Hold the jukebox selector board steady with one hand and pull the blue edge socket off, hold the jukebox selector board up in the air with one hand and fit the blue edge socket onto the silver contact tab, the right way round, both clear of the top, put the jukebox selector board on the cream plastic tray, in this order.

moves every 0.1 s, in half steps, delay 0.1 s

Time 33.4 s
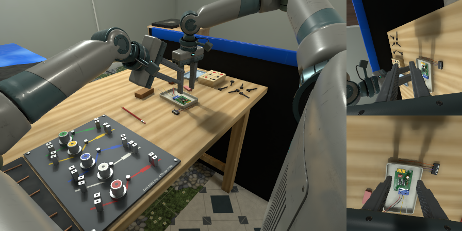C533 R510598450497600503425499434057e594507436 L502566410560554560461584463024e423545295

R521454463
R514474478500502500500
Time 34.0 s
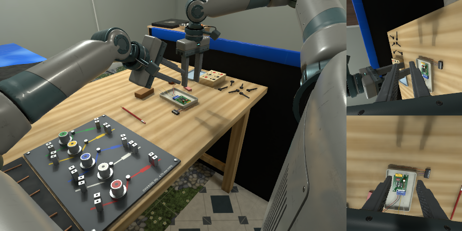C533 R513588444496600503424500435057e599506434 L501566410560554560461584463024e423545295

hold
hold
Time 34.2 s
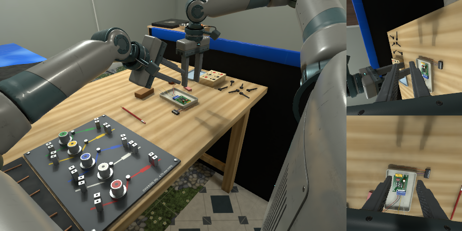C533 R513588444497600503424500435057e599506434 L502566410560554560461584463024e423545295

hold
hold
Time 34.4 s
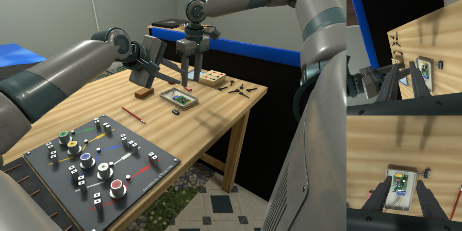C533 R513588444497600503424500435057e599506434 L502566410560554560461584463024e423545295

hold
hold
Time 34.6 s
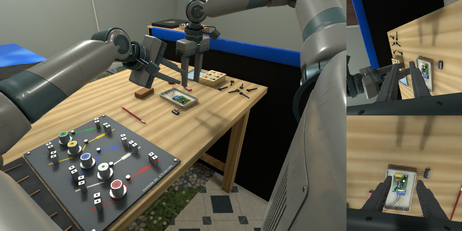C533 R513588444497600503424500435057e599506434 L502566410560554560461584463024e423545295

done
